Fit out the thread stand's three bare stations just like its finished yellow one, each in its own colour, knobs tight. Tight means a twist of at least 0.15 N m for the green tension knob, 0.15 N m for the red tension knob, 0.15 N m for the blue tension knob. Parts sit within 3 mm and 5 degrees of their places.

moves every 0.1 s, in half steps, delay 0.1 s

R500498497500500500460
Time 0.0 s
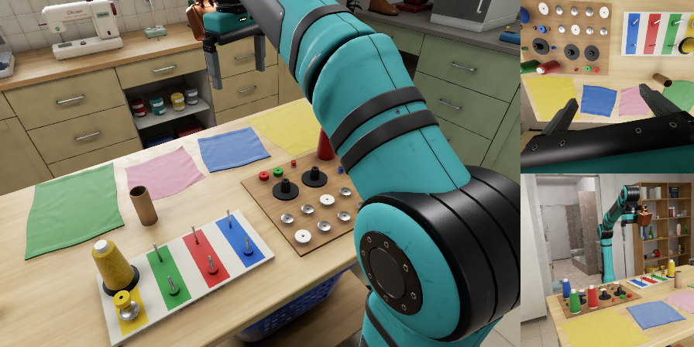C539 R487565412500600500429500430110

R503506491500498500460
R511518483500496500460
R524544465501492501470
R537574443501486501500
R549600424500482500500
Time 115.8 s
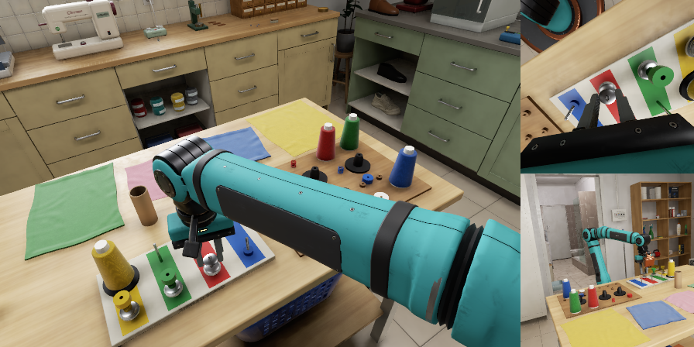C539 R468633348500600500404500473029

R502510499
R501512498
R501512498
R501512498
R502510499
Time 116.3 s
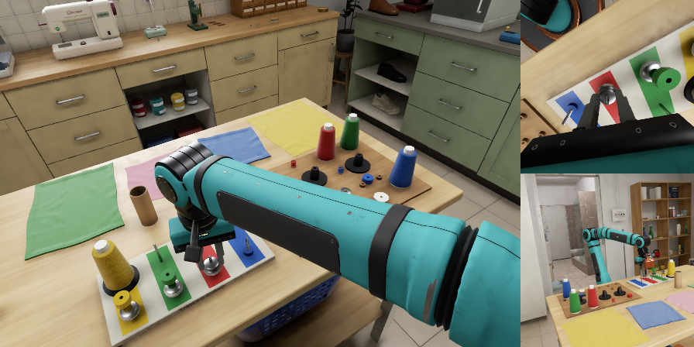C539 R468636348500600500404500473029

R502510499
hold
hold
hold
R501498498500500500510
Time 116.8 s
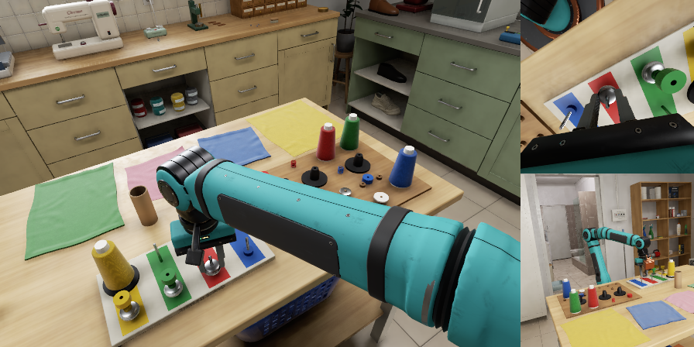C539 R468638348500600500404500473029

R501498498500500500508
hold
R502488499
R502472499
R507452506
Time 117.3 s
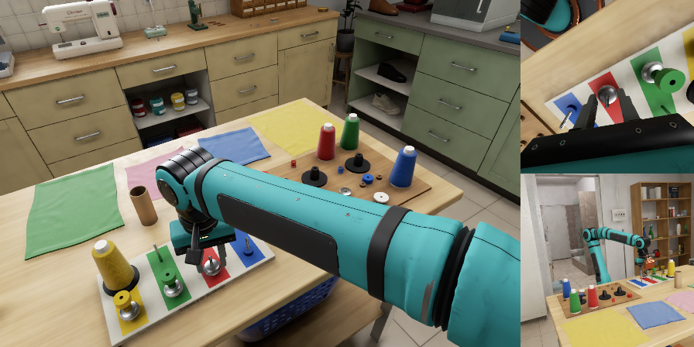C539 R468637348500600500404500473037

R512436518
R530434550
R549440584
R567456615
R575470631
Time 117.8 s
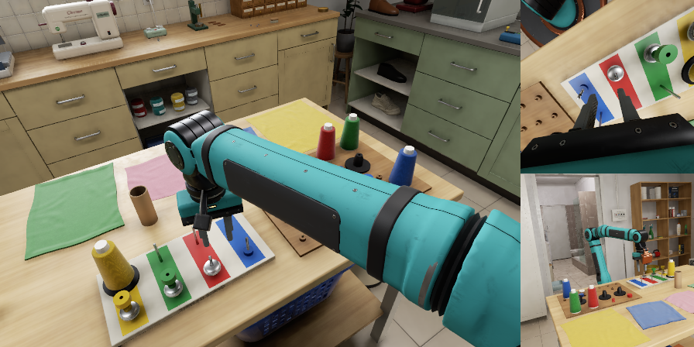C539 R473625358499600500404499473037

R581482639
R583490640
R585498642
R585504642
R585508642
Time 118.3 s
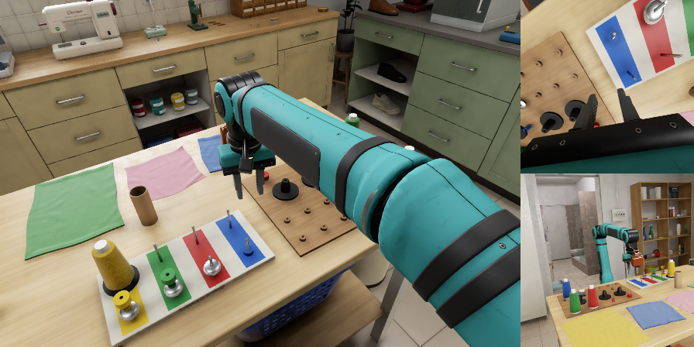C539 R490622387499600499404499473037

R585512642
R583516642
R583522640
R577526632
R572530620
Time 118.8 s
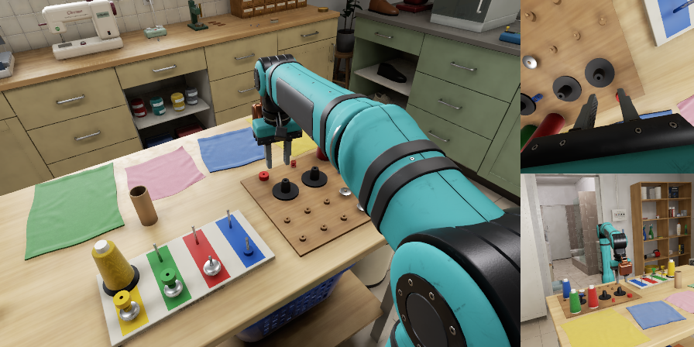C539 R507625417499600499404499473037

R558530597
R544528573
R526526547
R516522525
R507520510
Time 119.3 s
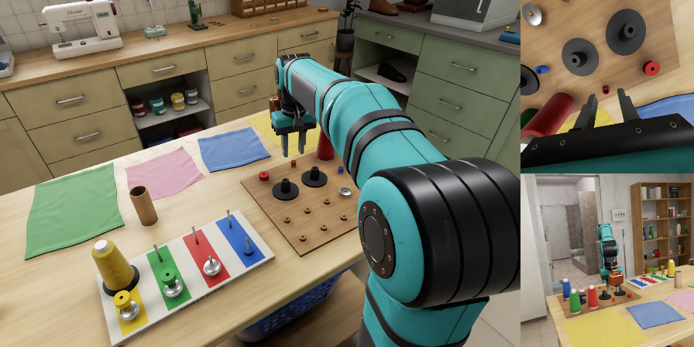C539 R517632435499600500404499473037

R503518503
R500514500
R501510498
hold
hold
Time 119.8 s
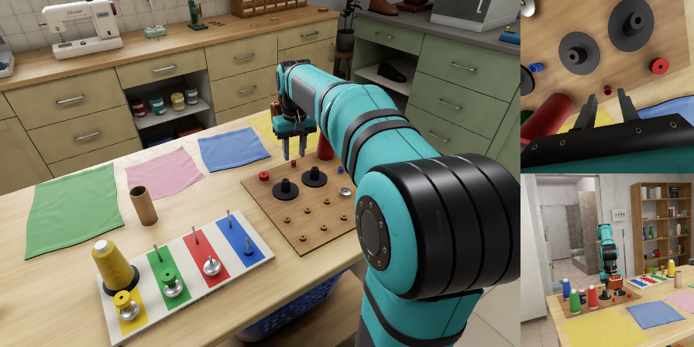C539 R518635436500600500404500473037

hold
hold
hold
R499498498
R497498497
hold
R499496498
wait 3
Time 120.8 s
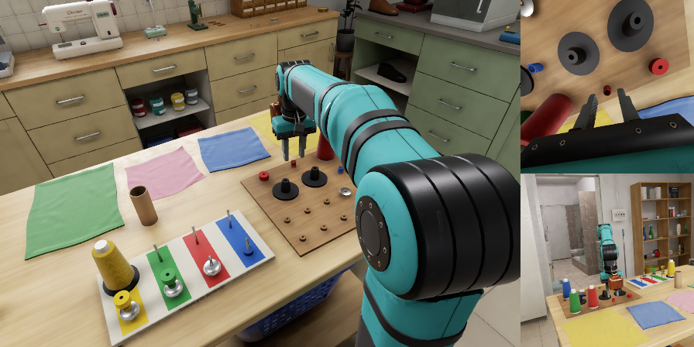C539 R518635436500600500404500473037

R499504498
R499512498
R499522498
R501528498
R501526498
R501520498
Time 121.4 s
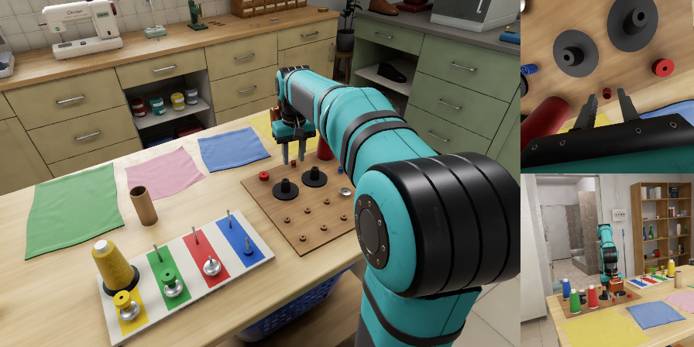C539 R518640436500600500404500473037

hold
hold
hold
hold
R499498498500500500472
hold
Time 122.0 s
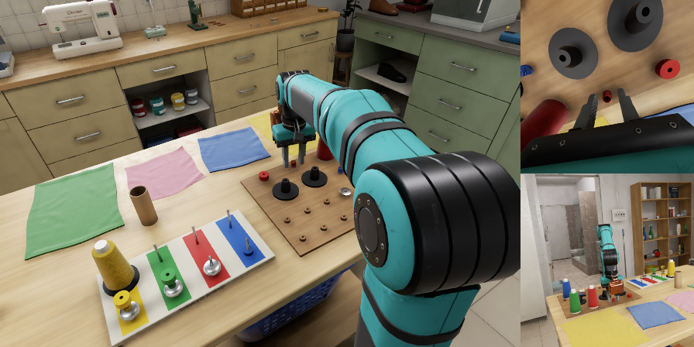C539 R518642436500600500404500473037

hold
hold
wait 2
R501488496
R499474496
R491450479500496500500
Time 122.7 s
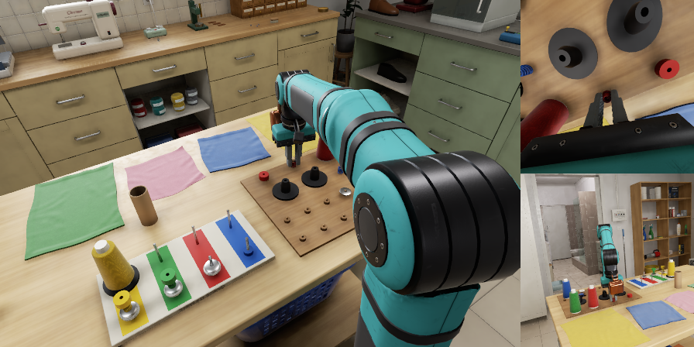C539 R518641436500600500404500473015

R474428453500490500500
R455420418502484501500
R438426387500478500500
R427442366500474500500
R421454356500472500500
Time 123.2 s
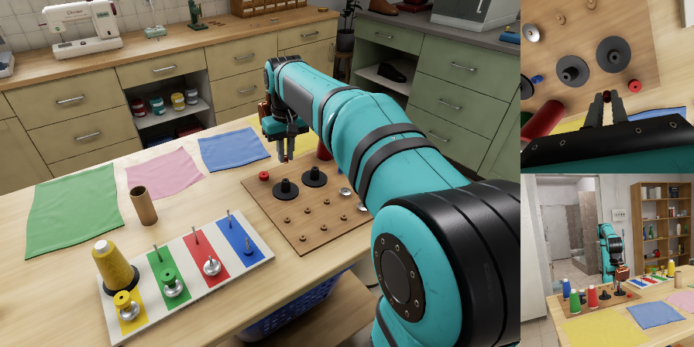C539 R510627422500600500407500463015

R417466351500472500500
R418474349499472502500
R417482348497472501500
R416486348497470501500
R415490350499470502500
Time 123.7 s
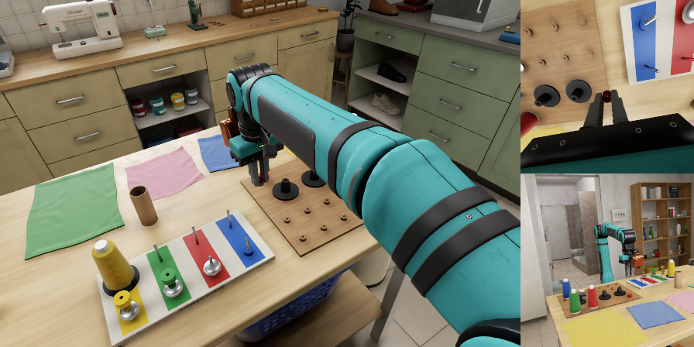C539 R492621391501600501417501445015

R417496350499470502500
R423500358498474503500
R430504371497476503500
R441508392497480503500
R453510413499484501500
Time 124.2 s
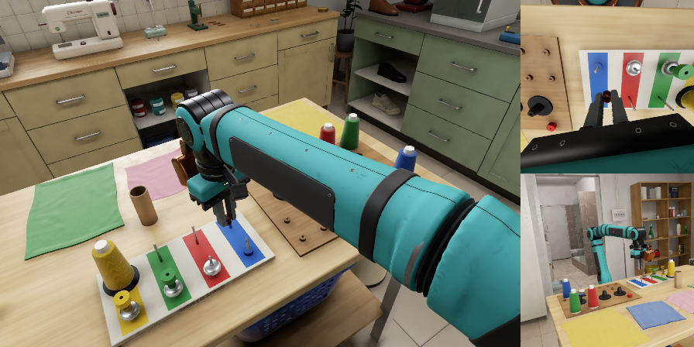C539 R475621361500600501429501429015

R464510434499488501500
R474510451499490501500
R481510466
R487510476498496501500
R493512485
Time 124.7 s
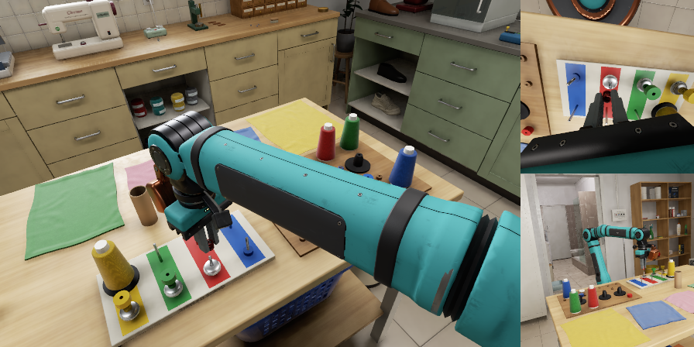C539 R468623349500600501435500424015

R498514491500498500500
R500514497
R502510499
R502506499
hold
